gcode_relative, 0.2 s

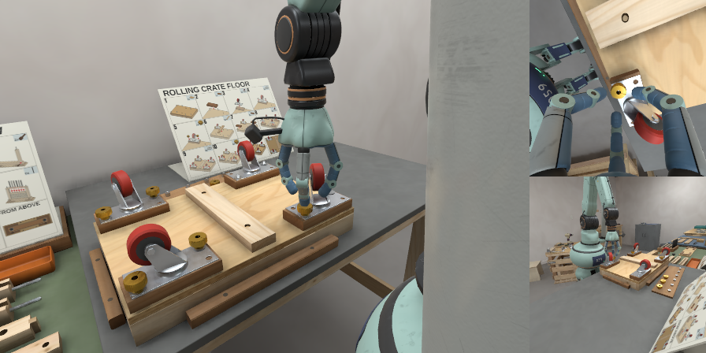R 264 -42 123, 0 0 -100, 64 -76 0, 43, tips 0 -27 146, 25 17 147, -28 13 147. Base. Camera -81 286 352, 76 -53 -39, -59 -81 -5

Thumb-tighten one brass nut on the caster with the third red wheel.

G91 G1 X0.0 Y0.0 Z0.0 A0.0 B0.0 C0.0 S36.7
M100 (middle) 1.1 -0.5 -0.3
